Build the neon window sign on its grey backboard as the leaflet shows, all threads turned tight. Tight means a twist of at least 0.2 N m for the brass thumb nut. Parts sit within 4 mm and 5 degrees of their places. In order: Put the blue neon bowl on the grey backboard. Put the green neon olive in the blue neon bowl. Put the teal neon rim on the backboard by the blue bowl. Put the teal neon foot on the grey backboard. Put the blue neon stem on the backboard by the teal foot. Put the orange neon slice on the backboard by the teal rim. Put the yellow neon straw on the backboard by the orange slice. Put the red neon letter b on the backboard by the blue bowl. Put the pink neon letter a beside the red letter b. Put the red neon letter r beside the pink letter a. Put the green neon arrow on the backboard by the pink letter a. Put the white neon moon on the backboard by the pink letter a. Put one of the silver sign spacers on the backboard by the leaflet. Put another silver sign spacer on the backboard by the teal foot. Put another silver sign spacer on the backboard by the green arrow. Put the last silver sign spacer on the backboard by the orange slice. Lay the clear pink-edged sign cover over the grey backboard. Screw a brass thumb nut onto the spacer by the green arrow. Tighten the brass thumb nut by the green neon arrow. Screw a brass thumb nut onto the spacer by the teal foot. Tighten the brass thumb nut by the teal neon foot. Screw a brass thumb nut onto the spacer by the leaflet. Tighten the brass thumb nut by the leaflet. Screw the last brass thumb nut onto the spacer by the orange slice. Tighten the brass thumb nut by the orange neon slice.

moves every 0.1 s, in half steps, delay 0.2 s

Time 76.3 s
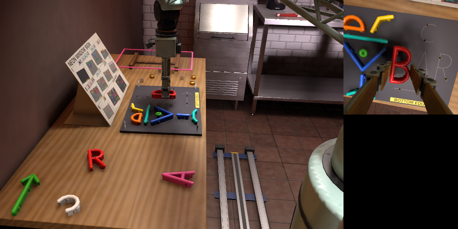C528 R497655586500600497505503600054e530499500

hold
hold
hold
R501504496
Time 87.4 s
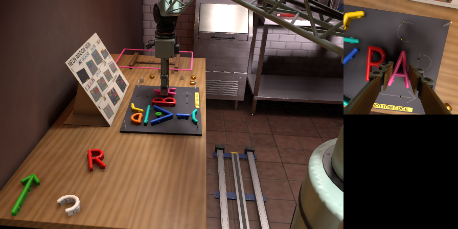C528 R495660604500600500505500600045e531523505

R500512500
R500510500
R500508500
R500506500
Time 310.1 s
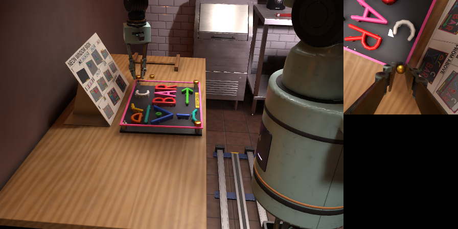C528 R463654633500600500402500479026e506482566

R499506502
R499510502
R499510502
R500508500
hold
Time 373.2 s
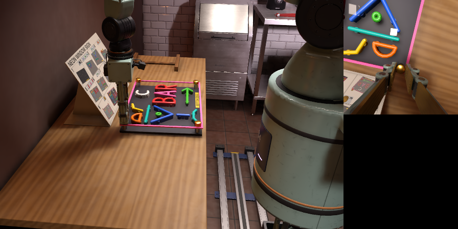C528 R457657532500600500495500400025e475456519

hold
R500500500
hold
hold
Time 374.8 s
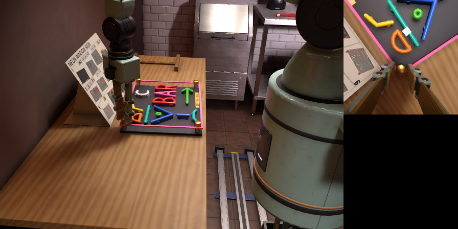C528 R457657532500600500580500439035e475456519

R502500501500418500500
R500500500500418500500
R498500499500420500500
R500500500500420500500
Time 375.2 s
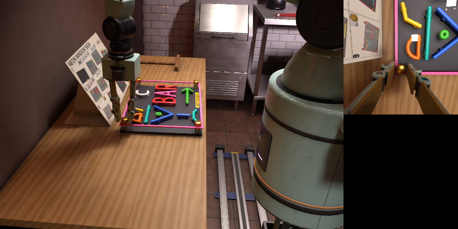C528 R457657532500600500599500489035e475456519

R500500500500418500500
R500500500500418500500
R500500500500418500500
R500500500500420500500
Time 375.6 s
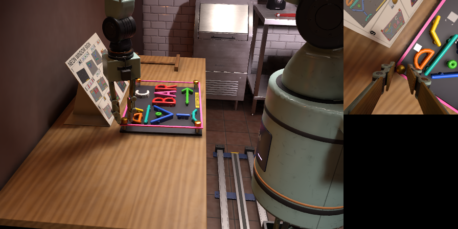C528 R457657532500600500588500548035e475456519

R500500500501420498500
R500500500501418498500
R500500500500418500500
R500500500500420500500
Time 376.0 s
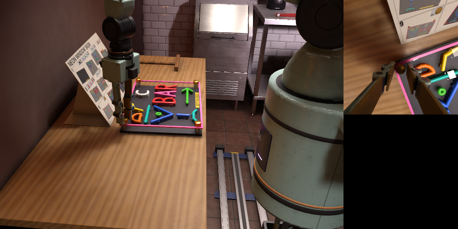C528 R457657532500600501545499589035e475456519

R500500500500418500500
R500500500500418500500
R502500501500418500500
R500500500500418500500
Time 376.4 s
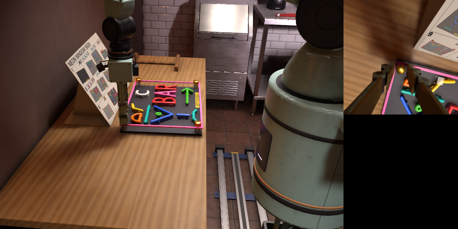C528 R457657532500600500478500598035e475456519

R500500500500420500500
R500500500500420500500
R500500500500418500500
R500500500500418500500
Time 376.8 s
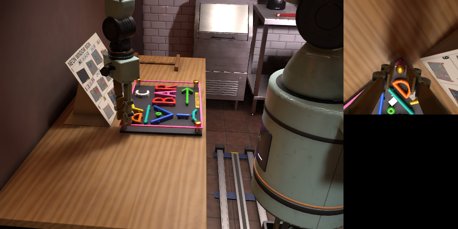C528 R457657532500600500432500573035e475456519

R500500500501418498500
R500500500501420498500
R500500500500420500500
R500500500500420500500
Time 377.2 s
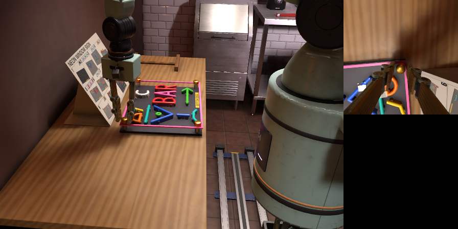C528 R457657532500600501401500513035e475456519

R500500500500416500500
R500500500500418500500
R500500500500430500500
R500500500500460500500
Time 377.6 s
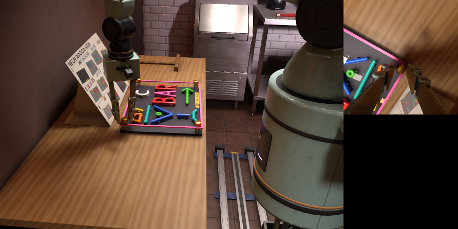C528 R457657532500600501411500454035e475456519

R500500500500486500500
hold
R500500500500502500478
hold
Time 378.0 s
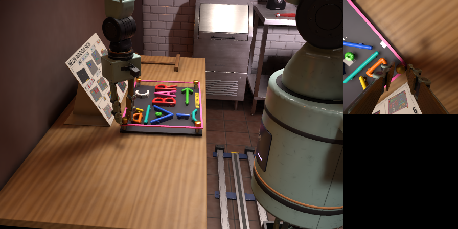C528 R457657532500600501422500438035e475456519

hold
hold
hold
hold
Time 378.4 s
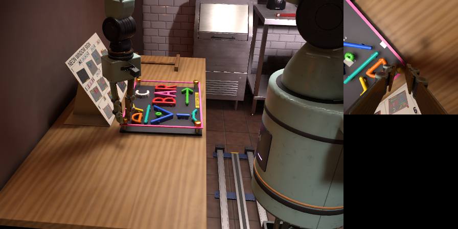C528 R457657532500600501421500439026e475456519

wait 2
R500500500500534500500
R500500500500566500500
R500498500500580500500
R500498500500582500500
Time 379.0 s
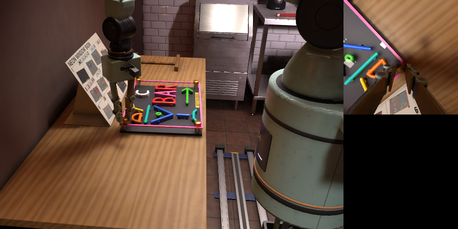C528 R457657532500600501416500446025e475456519

R500498500500582500500
R500498500500580500500
R500498500500580500500
R500498500500580500500
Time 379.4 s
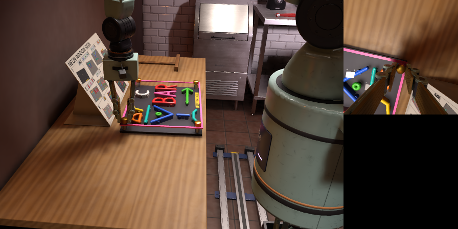C528 R457657532500600501400500504025e475456519

R500498500499582502500
R500498500502580501500
R500498500502582501500
R500498500500586500500
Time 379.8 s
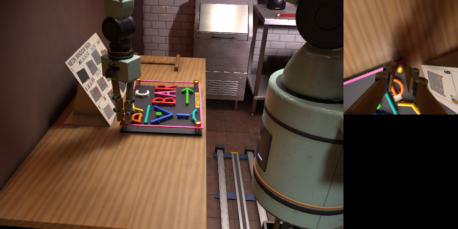C528 R457657532500600500420500560025e475456519

R500498500499584502500
R500498500500582500500
R499498502501582498500
R499498502500580500500
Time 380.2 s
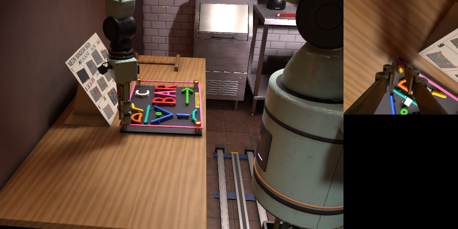C528 R457657532499600500468500595025e475456520

R498498499500582503500
R499498502502582501500
R499498502500580500500
R499498502500582500500
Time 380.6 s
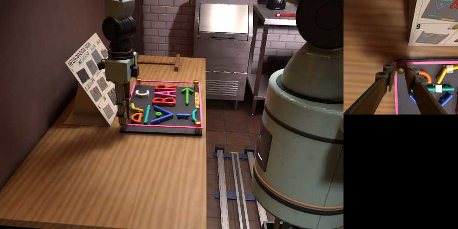C528 R457657532500600501536500593025e475456519

R499498502502582501500
R499498502502582501500
R499498502499582502500
R499498502499582502500
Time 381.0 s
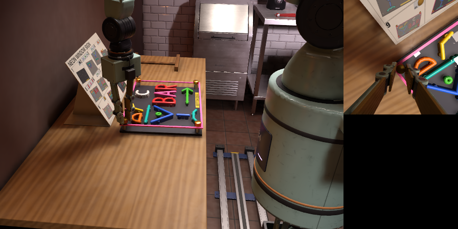C528 R457657532500600501582499557025e475456519

R499498502500582500500
R499498502503582500500
R499498502502582501500
R500498500499584502500
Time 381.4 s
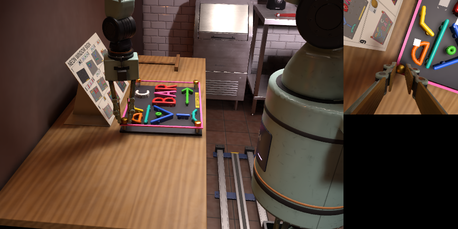C528 R457657532500600500600500507025e475456519

R500498500499582502500
R499498502501580498500
R499498502503582500500
R500498500500584503500
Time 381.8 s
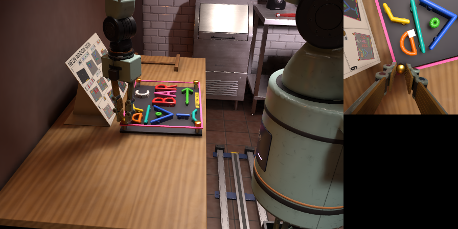C528 R457657532500600499586500449025e475456520

R500498500500584503500
R500498500500582500500
R499498502500584500500
R500498500499584502500
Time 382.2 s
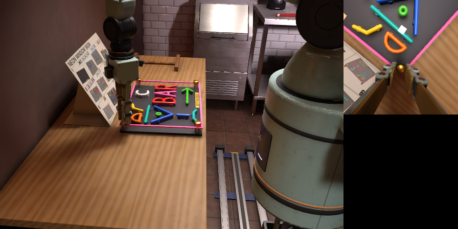C528 R457657532500600501536501407025e475456519

R500498500500582500500
R499498502501572498510
R500498500500544500500
hold
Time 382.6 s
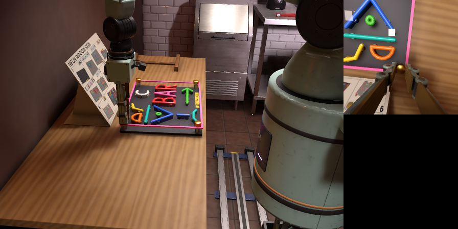C528 R457657532500600500483500401025e475456519

hold
hold
hold
R500500500500466500500
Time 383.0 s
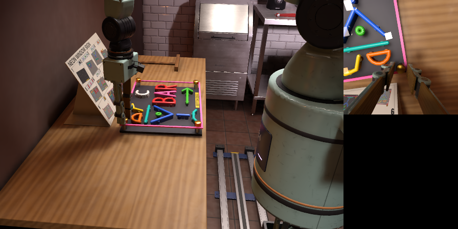C528 R457657532500600500464500407035e475456519

R500500500500432500500
R500500500500418500500
R500500500500418500500
R500500500500418500500
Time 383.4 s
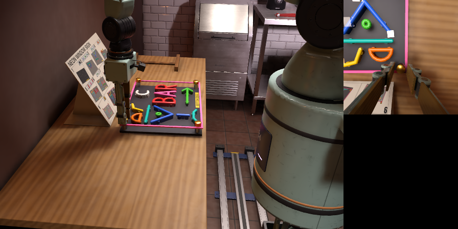C528 R457657532500600500496500400035e475456519

R500500500500418500500
R500500500500420500500
R500500500500420500500
R500500500500418500500
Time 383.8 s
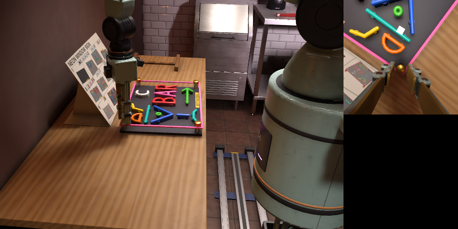C528 R457657532500600500554500416035e475456519

R500500500500418500500
R500500500500420500500
R500500500500420500500
R500500500501418498500
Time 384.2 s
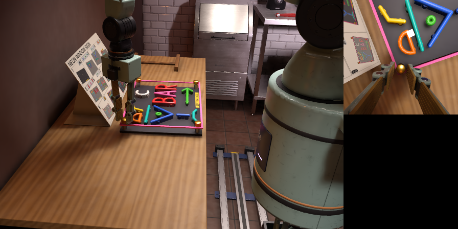C528 R457657532500600500589500455035e475456519

R500500500501418498500
R500500500500418500500
R500500500500418500500
R500500500500416500500
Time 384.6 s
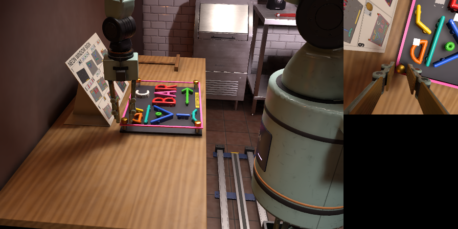C528 R457657532500600501599500514035e475456519

R500500500500418500500
R500500503498420499500
R499500502500420500500
R500500500500418500500
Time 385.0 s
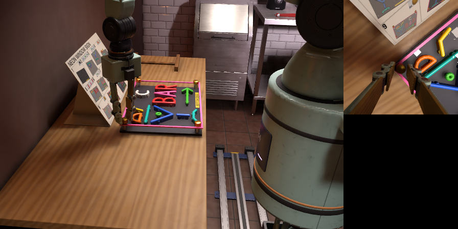C528 R457657532500600500567500574035e475456519

R501500498501418498500
R500500500501420498500
R498500499500420500500
R500500500500420500500
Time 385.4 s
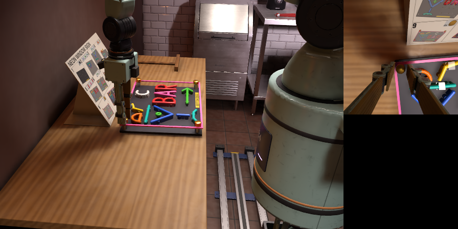C528 R457657532500600500521500598035e475456519

R502500501500416500500
R500500500500416500500
R500498500500418500500
R500500500500420500500
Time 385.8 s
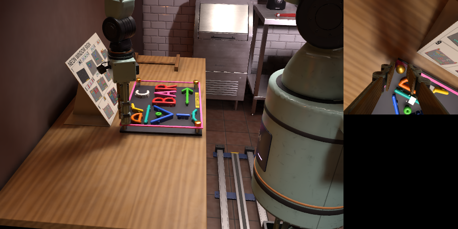C528 R457657532500600500461499592035e475456519

R500500500500418500500
R500500500500418500500
R500500500500420500500
R500500500501420498500
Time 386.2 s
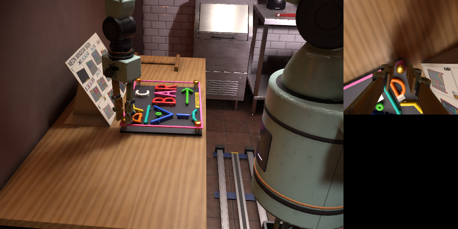C528 R457657532500600500415500553035e475456519

R500500500501418498500
R500500500500418500500
R500500500500418500500
R500500500500418500500
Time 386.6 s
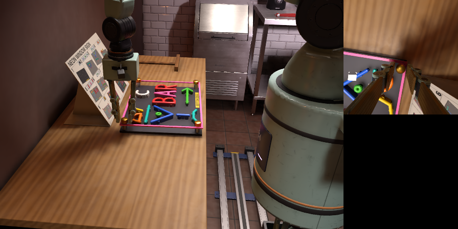C528 R457657532500600501400500495035e475456519

R500500500500428500500
R500500500500460500500
R500500500
hold
